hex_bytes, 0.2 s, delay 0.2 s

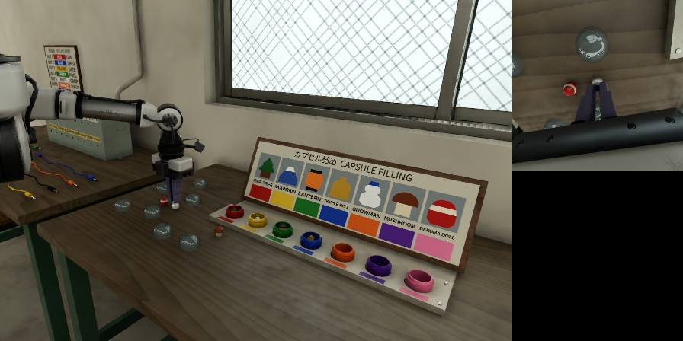R -219 378 847, 0 100 1, 80 0 -60, 9. Base. Camera 416, 1 33 94, 100 -2 0

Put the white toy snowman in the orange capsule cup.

83898B72A800800800ED5800800800
